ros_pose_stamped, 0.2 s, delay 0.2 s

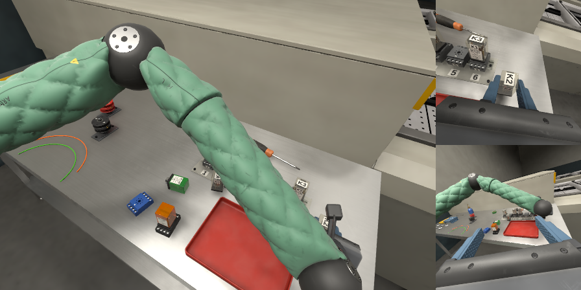R 591 -186 265, 38 92 -9, 92 -39 -2, 110. L 953 87 60, 58 58 -57, 71 -71 1, 34. Camera 630 -95 564, 20 70 -68, 97 -25 2
right_pose: {position: {x: 0.5907, y: -0.1864, z: 0.2655}, orientation: {x: -0.617, y: -0.404, z: -0.559, w: 0.379}}
right_gripper: {position: 0.1100}
left_pose: {position: {x: 0.9534, y: 0.0872, z: 0.0605}, orientation: {x: -0.817, y: -0.341, z: -0.430, w: 0.174}}
left_gripper: {position: 0.0342}

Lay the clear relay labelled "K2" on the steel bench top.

right_pose: {position: {x: 0.5911, y: -0.1863, z: 0.2653}, orientation: {x: -0.616, y: -0.404, z: -0.559, w: 0.379}}
left_pose: {position: {x: 0.9543, y: 0.0874, z: 0.0569}, orientation: {x: -0.819, y: -0.341, z: -0.427, w: 0.175}}
left_gripper: {position: 0.0612}
